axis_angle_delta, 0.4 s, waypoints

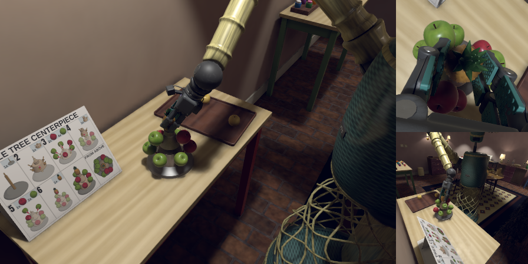R 750 7 199, 52 1 -85, 1 -100 0, 42. Camera 514 808 866, 13 -75 -65, -98 -20 3

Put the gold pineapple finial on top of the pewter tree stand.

position: 0.0 0.0 0.0; rotation: 0.78 0.61 0.14 0.6; gripper: 7.1
